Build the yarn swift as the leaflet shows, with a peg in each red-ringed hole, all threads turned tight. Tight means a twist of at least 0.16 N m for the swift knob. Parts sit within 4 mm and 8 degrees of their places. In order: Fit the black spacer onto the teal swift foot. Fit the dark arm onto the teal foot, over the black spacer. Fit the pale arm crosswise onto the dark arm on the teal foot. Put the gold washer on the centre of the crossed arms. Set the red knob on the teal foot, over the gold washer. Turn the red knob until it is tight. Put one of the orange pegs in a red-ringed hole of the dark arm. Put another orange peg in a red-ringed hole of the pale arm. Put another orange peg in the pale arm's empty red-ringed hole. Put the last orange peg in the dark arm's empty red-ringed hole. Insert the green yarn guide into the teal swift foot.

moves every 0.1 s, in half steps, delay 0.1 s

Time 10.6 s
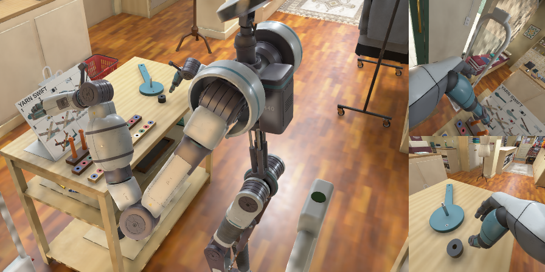C537 R460778728451587509520501598058t521519653i530597654m506598654e589766670 L367700557460557572583490555119t521514652i530370654m506370654e449761477

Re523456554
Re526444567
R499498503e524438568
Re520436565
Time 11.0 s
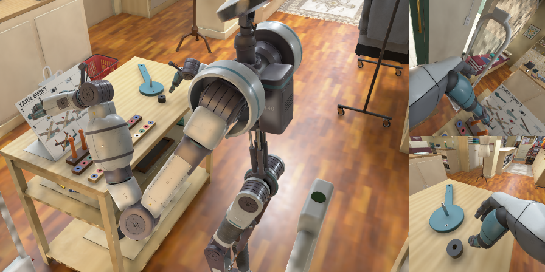C537 R460778728451587510520500598058t521519653i530597654m506598654e592759679 L367700557460557572583490555119t521514652i530370654m506370654e449761477

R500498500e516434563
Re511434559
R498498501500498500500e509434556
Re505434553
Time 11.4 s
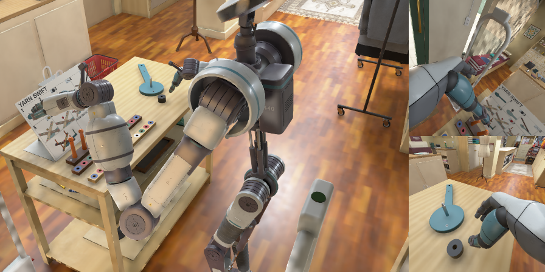C537 R460778728451587510520500598058t521519653i530597654m506598654e596742694 L367700557460557572583490555119t521514652i530370654m506370654e449761477

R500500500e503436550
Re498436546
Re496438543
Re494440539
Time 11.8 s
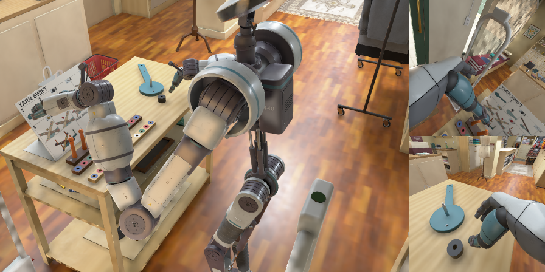C537 R460778728451587510520500598058t521519653i530597654m506598654e596733701 L367700557460557572583490555119t521514652i530370654m506370654e449761477

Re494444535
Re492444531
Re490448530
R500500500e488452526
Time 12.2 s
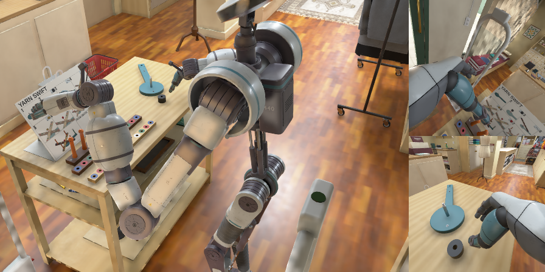C537 R460778728451587510520500598058t521519653i530597654m506598654e595721708 L367700557460557572583490555119t521514652i530370654m506370654e449761477

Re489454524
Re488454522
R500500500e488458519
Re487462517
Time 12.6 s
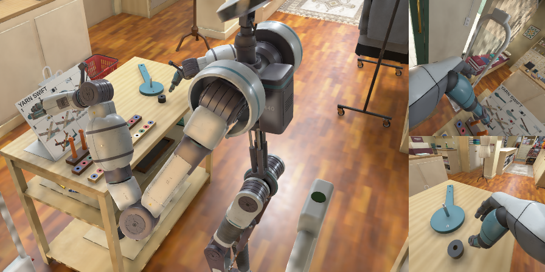C537 R460778728452587510520500598058t522519653i530597654m506598654e593712713 L367700557460557572583490555119t521514652i530370654m506370654e449761477

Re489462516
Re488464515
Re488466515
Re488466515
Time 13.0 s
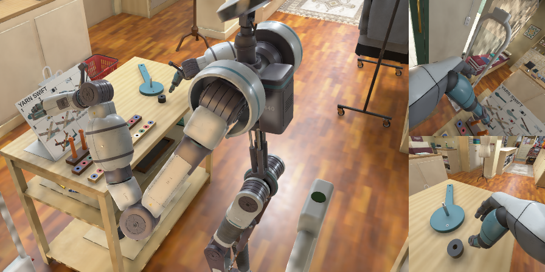C537 R460778728451587510520500598058t522519653i530597654m506598654e589702717 L367700557460557572583490555119t521514652i530370654m506370654e449761477

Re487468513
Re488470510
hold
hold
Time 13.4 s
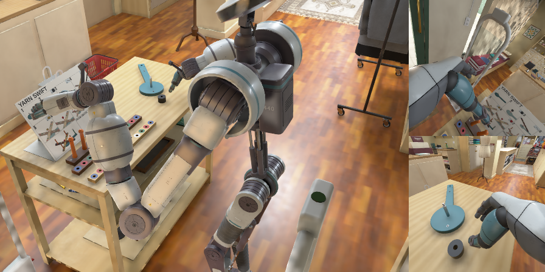C537 R460778728451587510520500598058t522519653i530597654m506598654e587698719 L367700557460557572583490555119t521514652i530370654m506370654e449761477

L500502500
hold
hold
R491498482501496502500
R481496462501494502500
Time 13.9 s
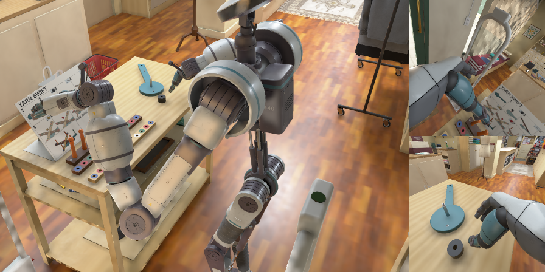C537 R460778728452587509520500598058t522519653i530597654m506598654e587697719 L367700557460557572583490555119t521514652i530370654m506370654e449761477

R466496443
R458500437e451530501
R456516452500502500500e444534498
R460530478499506498500
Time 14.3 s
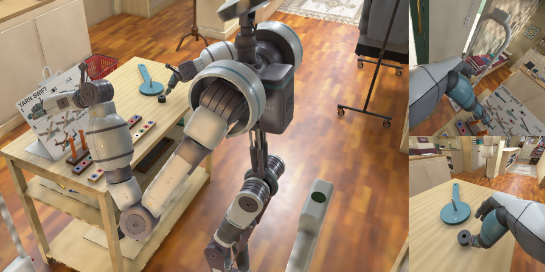C537 R453778717451587508517500599058t522519653i530597654m506598654e579703719 L367700557460557572583490555119t521514652i530370654m506370654e449761477

R467536497
R473538503
R480532506
R482524505
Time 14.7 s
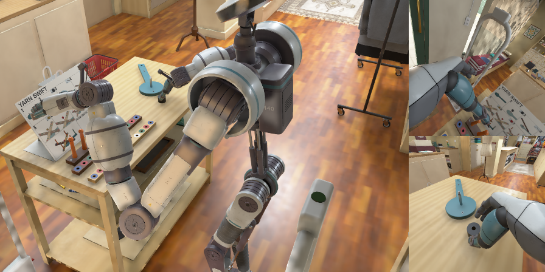C537 R447785716452587509520500598058t522519653i530597654m506598654e573708718 L366700557460557572583490555119t521514652i530370654m506370654e449761477

R489514502
hold
hold
hold
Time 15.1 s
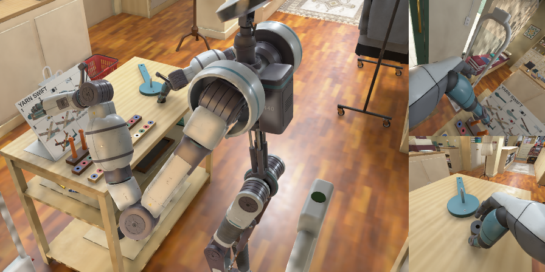C537 R445788716452587509519500598058t522519653i530597654m506598654e570710717 L367700557460557572583490555119t521514652i530370654m506370654e449761477

R502502499t500502500i500499500m500499500
R502502499t500506500i500496500m500496500
hold
Rt500505500i500495500m500496500
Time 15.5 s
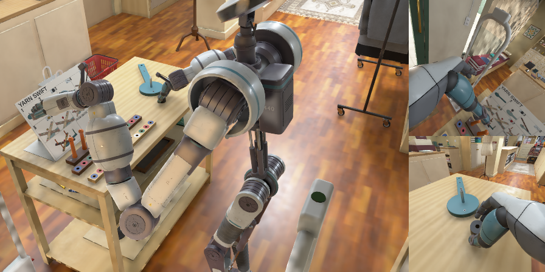C537 R445788716452587509519500598051t522523653i530594654m506594654e571710717 L367700557460557572583490555119t521514652i530370654m506370654e449761477

Rt500504500i500496500m500496500
Rt500504500i500496500m500496500
Rt500504500i500496500m500496500
Rt500504500i500496500m500496500
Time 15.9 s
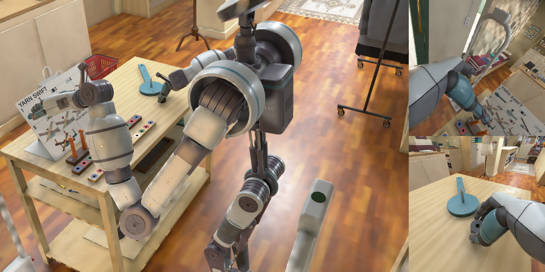C537 R445788716452587509519500598042t522527653i530589654m506590654e571710717 L367700557460557572583490555119t521514652i530370654m506370654e449761477

Rt500504500i500496500m500496500
Rt500499500i500499500m500501500
Rt500511498i500494499m500498500
Rt502524494i500487497m500494498
Rt503533490i500480495m500489497
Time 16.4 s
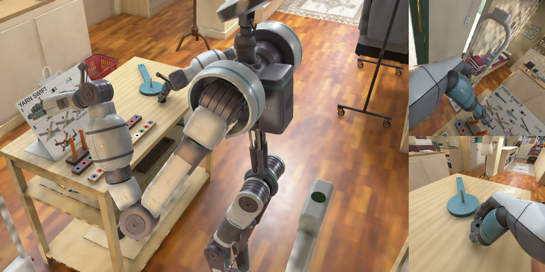C537 R445788716452587509519500598036t522531653i530586654m506588654e571710717 L367700557460557572583490555119t521514652i530370654m506370654e449761477

R500498500t503530490i500480494
R500484500t503531490i499479494m501488496
R499464503i499479494
R495442510e504472510
